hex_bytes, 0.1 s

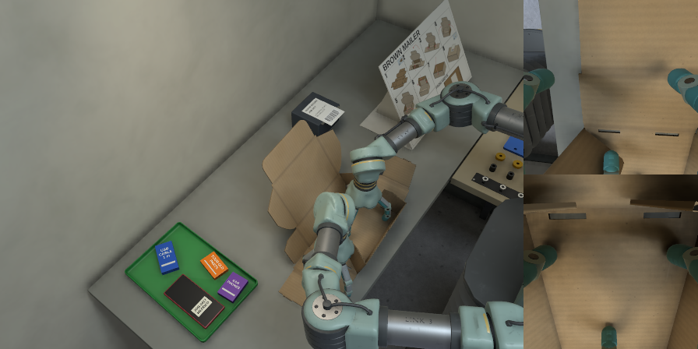R 188 1192 806, 0 100 0, 40 0 -92, 116, tips 0 -64 146, 57 33 146, -60 32 146. L 94 1161 616, 2 99 -12, -99 3 12, 118, tips 0 67 147, 57 -33 147, -58 -33 146. Base. Camera 1208, -6 77 63, 100 8 0

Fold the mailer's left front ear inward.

8008008008008008004E88008008007EF7F57FD80F7F67FF7DC78382B80781180129D800800800800800800800800800800800800
